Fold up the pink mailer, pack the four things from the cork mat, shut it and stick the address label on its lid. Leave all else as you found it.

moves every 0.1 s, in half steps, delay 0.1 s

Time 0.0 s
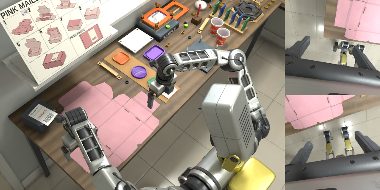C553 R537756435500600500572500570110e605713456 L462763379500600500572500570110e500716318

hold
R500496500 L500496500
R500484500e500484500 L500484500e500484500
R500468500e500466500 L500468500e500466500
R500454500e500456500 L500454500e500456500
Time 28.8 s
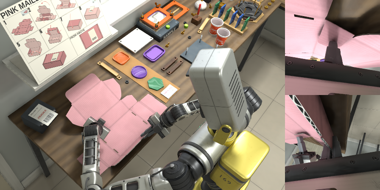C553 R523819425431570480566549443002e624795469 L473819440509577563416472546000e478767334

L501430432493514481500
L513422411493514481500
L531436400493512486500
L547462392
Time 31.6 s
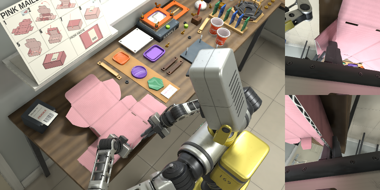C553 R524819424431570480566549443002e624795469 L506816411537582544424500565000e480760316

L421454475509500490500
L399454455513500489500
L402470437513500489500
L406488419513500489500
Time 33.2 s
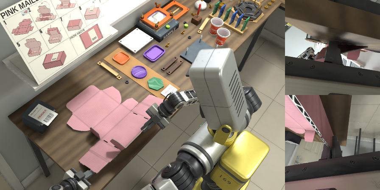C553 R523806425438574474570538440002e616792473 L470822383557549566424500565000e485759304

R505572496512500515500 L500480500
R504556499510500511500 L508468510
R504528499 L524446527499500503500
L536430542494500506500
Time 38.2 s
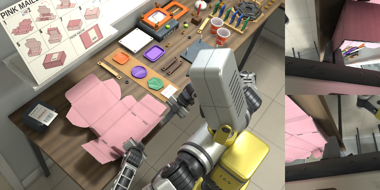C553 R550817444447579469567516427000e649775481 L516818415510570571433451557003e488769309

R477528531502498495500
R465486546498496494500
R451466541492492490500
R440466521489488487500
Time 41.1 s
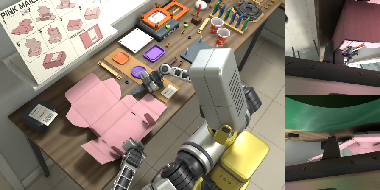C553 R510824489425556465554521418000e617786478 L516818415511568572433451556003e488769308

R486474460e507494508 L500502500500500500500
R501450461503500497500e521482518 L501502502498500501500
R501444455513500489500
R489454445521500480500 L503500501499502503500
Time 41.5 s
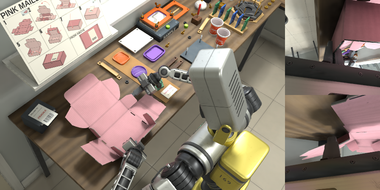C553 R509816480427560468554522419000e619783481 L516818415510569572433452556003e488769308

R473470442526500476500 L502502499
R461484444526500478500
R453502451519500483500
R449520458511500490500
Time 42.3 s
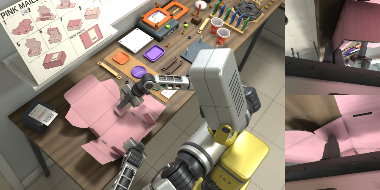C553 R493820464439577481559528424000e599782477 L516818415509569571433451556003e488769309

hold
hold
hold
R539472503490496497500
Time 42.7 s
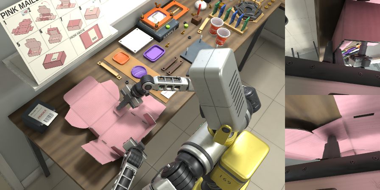C553 R493820464439577481559528424000e599783477 L516818415509569572433451556003e488769309

R580442506483490495500
R601432511481486494500
R604440512479484495500e583470537
R610462523478486497500
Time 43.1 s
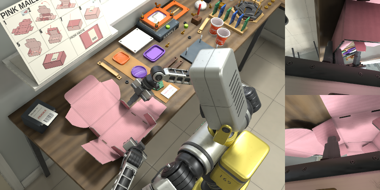C553 R512808466444576467566516426000e614778485 L516818415509569571434451556003e488769309

R619484537478488499500
R623502544480488498500
R622508546481488500500 L500494500497500499500
R622512546482488502500 L496470501494500494500
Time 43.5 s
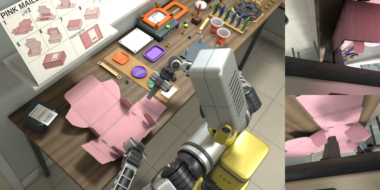C553 R537807475448570452572506430000e636774486 L516818415510570571433452557003e488769309

R616522546482488502500 L495444504490502489500
R587556537484492503500 L495432504489502487500
R553586524487496505500 L497434503489500487500
R512570498493498505500 L499458503493500492500
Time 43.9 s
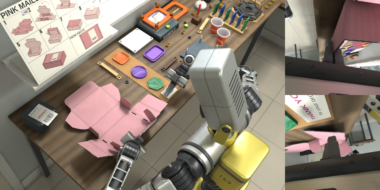C553 R556817483449562441575500434000e647773483 L515805416517574565430462560003e483763312

R480536473
R465512459 L500498500
R468500458 L501504497503500501500
R489486468 L509526490508500504500
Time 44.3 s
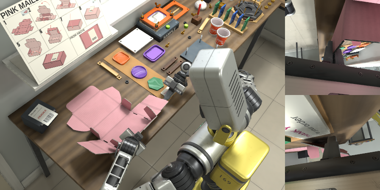C553 R550822476448561440576500435000e645777481 L515803416518574565429464561003e483763312

R510476475 L521552480515500507500
R522470478 L525562474520498508500
R518468479498500501500 L527560474517498507500
R483460476487500505500 L516538484510500505500
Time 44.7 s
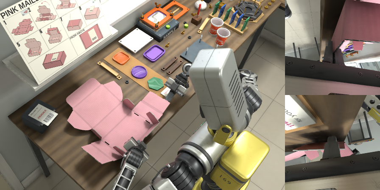C553 R553816471448561440576500435000e650773481 L520815411513566574431453555003e489766304

R446458479474502509511 L506514494
R425476499468504505500 L500502500
R424500518466504495540
R423512527466504488532
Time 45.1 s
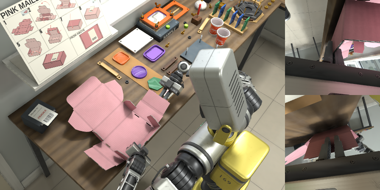C553 R540811470446547430574487434041e637780481 L521816411513565575431451554003e490767303

R424514531468504488535
R425516533468502488500
R427514528471500489535
R437510503479496495500
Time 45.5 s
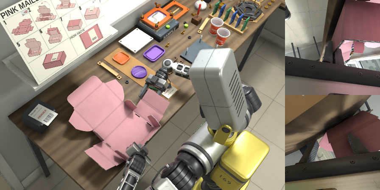C553 R524814477449534421572466439105e612783481 L521816411512565575431451553003e490767303

R452508477487490500500
R458508466491488503500
R457506462493486505500
R458506460495484504500
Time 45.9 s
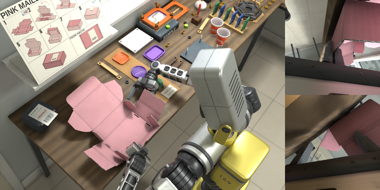C553 R515816471456526414577462449107e595781477 L521816411512565575431451554003e490767303

R463502462497484503500
R477502476498490501500
R490502491500496500500
hold
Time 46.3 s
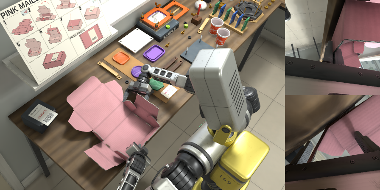C553 R510816465463523410582462457108e582776473 L521817411512566574431451554003e490767303

hold
R507492495502500506500 L499502504491502493500
R515484488502498512500 L498504507479504488500
R520478485502496516500 L494504508474502486500
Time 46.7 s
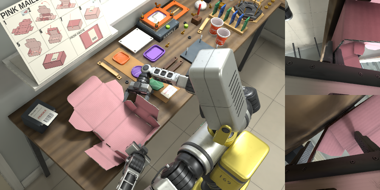C553 R511814464463522410584466457107e588779474 L521817411516570570430458558003e488767306

R519476483497496516500 L494504508475500483500
R519478481491500512500e540518505 L492502507476500481500
R521480480486502507500e539520501 L492500507478500480500
R523480481482502504500e535522496 L492500507480500479500
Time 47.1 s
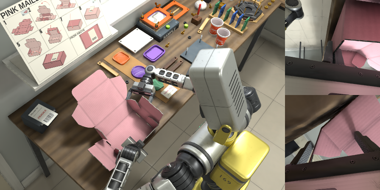C553 R516810460462514408587471460108e597784475 L519817413527578557426479564003e484767313

R522482479480502503500e533524493 L492500507479500478500
R520482478482502502500e535524492 L490500508478498478500
R518482479483506500500 L491500505478498480500
R507488478487520488500 L494502502485498486500
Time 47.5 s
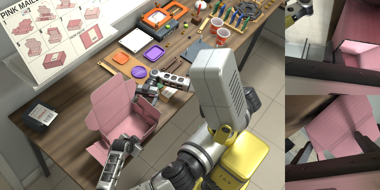C553 R520806456459502409586467461108e605789473 L518816414540579547425499566003e482767318

R495496474492534477500
R490506472507540489500
R489512474524540507500
R491518475535532522500
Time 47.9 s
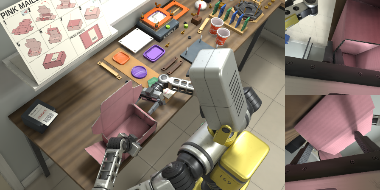C553 R519807452436509424569464438108e621794471 L518817414542579544425503566003e482767319

R495520480536522530500
R499516490524512521500
hold
hold
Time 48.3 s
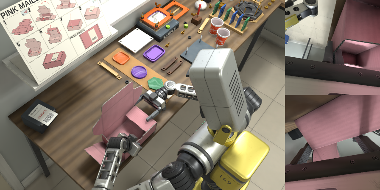C553 R518808450427511433565484426108e627796467 L518817414542580543425504566003e482767319

L499500504501498502523
hold
hold
hold
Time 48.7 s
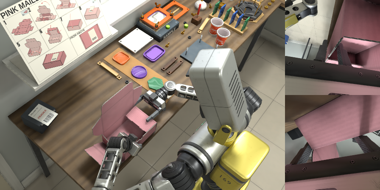C553 R518808450427511433566484426108e627797467 L518817414542580544425503566026e482767319

R500510500 L497496497
L484470484
L469442466
L458434447506506504500
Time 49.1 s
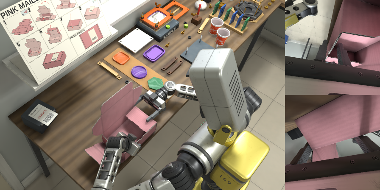C553 R518808450427511433566484426108e627797467 L514811411541580544424503565026e481763315

L455442433512514511500
L453458415522526520500
L453474402531536527500
L453484402534538530500
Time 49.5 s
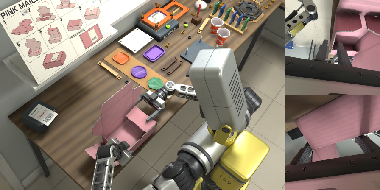C553 R518808450427511433566484426108e627797467 L505801393538578549437483576026e488745295

L454490410532538531500
L453498419530540530474
L452510430531544529500
L448520438536548530500
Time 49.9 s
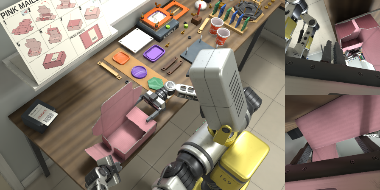C553 R518808450427511433566484426108e627797467 L495801376537574556467454582000e498727285

R500510500 L446528443537550532500
L443534452540552535500
L438540481539552537500
L429544514537548538500
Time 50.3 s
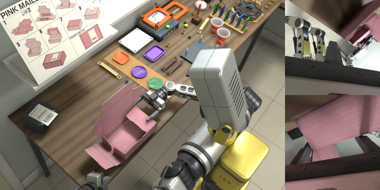C553 R518808450427511433566484426108e627797467 L483807366541567562511429570000e497731285

L425550552534544537500
L432546566528536531500
L461528546515522518500
hold
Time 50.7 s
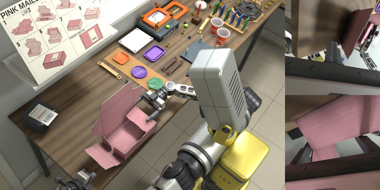C553 R518808450427511432566484426108e627797467 L470816377544563564541423548000e488745295

hold
hold
L524496532500500500500
L546488560500502500500
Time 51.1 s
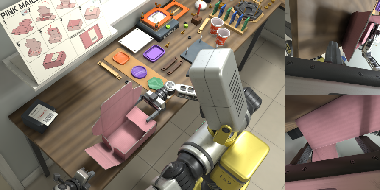C553 R518808450427511433566484426108e627797467 L471816379543564564542423548000e488746296

L541462564497504503500
L520438550494502506510
L515434554486502514500e486486515
L526444563476502521526
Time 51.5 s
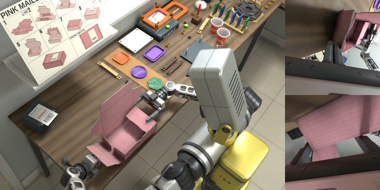C553 R518808450427511433566484426108e627797467 L478805391541569559547428551010e486745298

L538458572471500525500
L542474570471496527509
L536494561478494527500
L531510551484494527510
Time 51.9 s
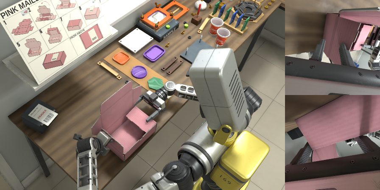C553 R518808450427511433566484426108e627797467 L486799406525586544558450564038e479747310

L527532539487494528500
L525548534489494529515
L519562525491492535500
L516564516496490544503
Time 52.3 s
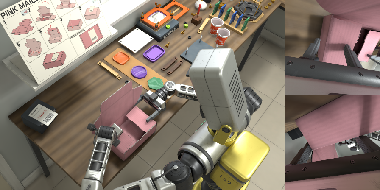C553 R518808450427511433566484426108e627796467 L491808413503593537564470570062e476752322

L506560504499490558500
L496552495500492566480
L488536491495496557500
L484522491487500543488e501522546
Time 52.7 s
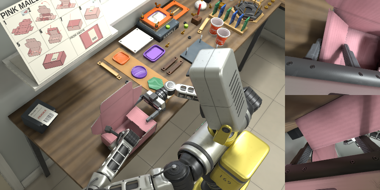C553 R518808450427511433566485426108e627797467 L491818413463586535567499574045e476761331

L483518493482500534500
L483516495485500529496
L490512495496500512500
L495512498505500496490
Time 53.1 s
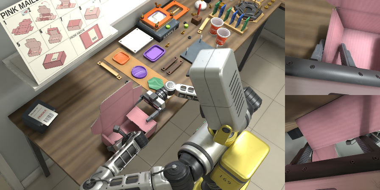C553 R518808450427511433566485426108e627797467 L488820412447580528566517573038e476764338

L497508499509500490487
L500506500511500490490
L500506500511500490490
L500506500509500490490
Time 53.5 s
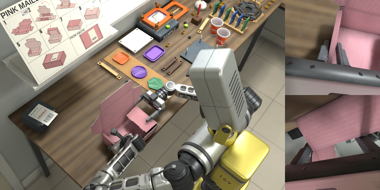C553 R518809450427511433566485426108e627797467 L488821412454581535567506574017e477763332

L500514500504498494492
L500522500
L500532500498498501497
L500540500
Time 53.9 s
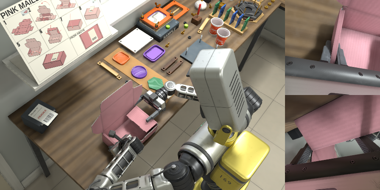C553 R518809450427511433566485426108e627796467 L488822412456581539568501573010e477762329

L499548498
L499554498
hold
L499550498494496500495
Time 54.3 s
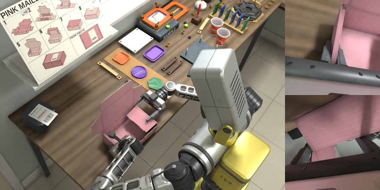C553 R518809450427511433565485426108e627796467 L488823412456581540568501573010e477763329

hold
L499546498
L499530498
L499516498
L499512498
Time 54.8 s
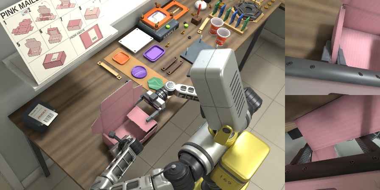C553 R518809450427511433566485426108e627797467 L488823412456581539568501573009e477763329

hold
hold
R515492520488500483500
R532476544476500468500
R549476568488498472500
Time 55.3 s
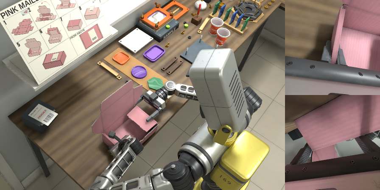C553 R520807452428513432564475428108e630794470 L488823412457581539568501573009e477763329

R560484574506496487500
R562486567529492503500
R556486552544488512460
R546486528556484521460
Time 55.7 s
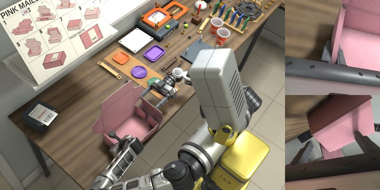C553 R533803466432524431565478428107e638785477 L488823412457581539568501573009e477763329

R537486510562480525460
R530488500565476528473
R527488499564472526500
R522490496562470525500
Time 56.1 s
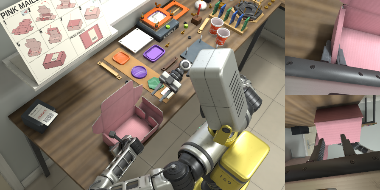C553 R540800468436542436576523439040e644780480 L488823412457581539568501573009e477763329

R518492496561466523500
R513496495562464521500
R507500495562462519495
R498502494560460515500
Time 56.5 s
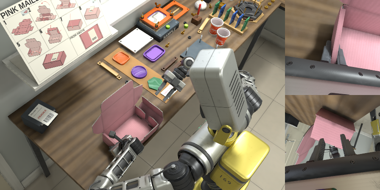C553 R544798468442560444580556478035e645776482 L488823412457581539568501573009e477763329

R494506496560458513500
R490508495556454510500
R487510494556452508500
R485510495555452506500
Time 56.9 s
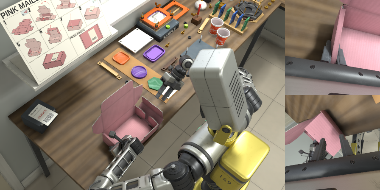C553 R543799466452576457572562530035e638774485 L488823412456581539568501573009e477763329

R487510494550452504500
R490506497532470500500
hold
R500502500500498500500
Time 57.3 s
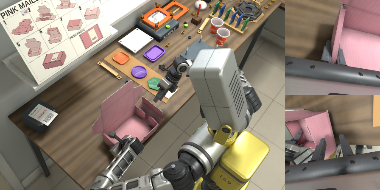C553 R541800465460587469558549565035e631774487 L488823412456581539568501573009e477763329

hold
hold
R477504476506504494500
R454508453511504490507
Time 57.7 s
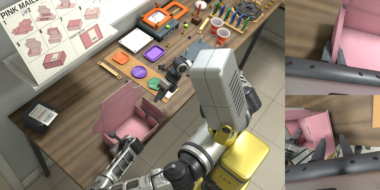C553 R541801465461587469558549565035e629775487 L488823412456581539568501573009e477763329

R443508446515504488500
R446510455518504490507
R449520458520504497500
R457534462522506503513
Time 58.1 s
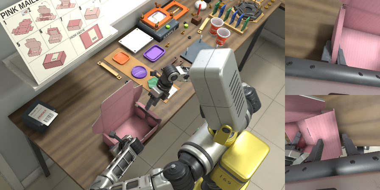C553 R529803454467592481563537568049e611778484 L488823412456581539568501573009e477763329

R470548468531508504500
R482556479542510504500
R495556493557508505500
R506548504565506505482
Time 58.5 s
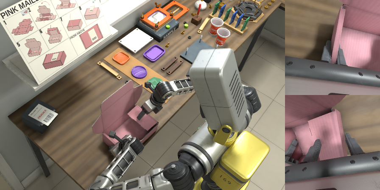C553 R524813448463593508567520572062e603782479 L488823412456581539568501574009e477763329

R507532513557504499500
R504522518544502491490e464496487
R502518518535500486500
R502516516529498486496
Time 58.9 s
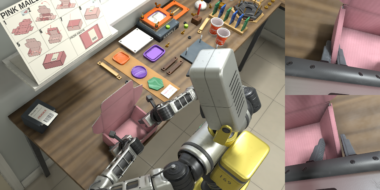C553 R525819451465583543568491573041e595783475 L488823412456581539568501574009e477763330

R502512512511498496500
R503508508496500506487
R502506506489502510500
R501508502490502508490
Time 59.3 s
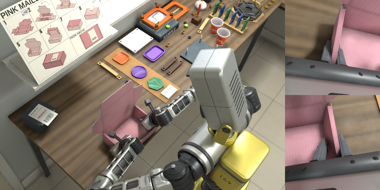C553 R525820452465581547567487573025e597783476 L488823412456581539568501574009e477763329

R501508502490500508500
R500510500490500508491
R500516500
R499526498497502499497
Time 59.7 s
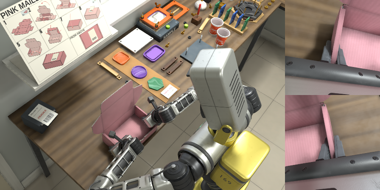C553 R526821453459581541568497573010e602783478 L488823412456581539568501574009e477763329

R499534498
R500542500
R500548500
R500550500502502495500
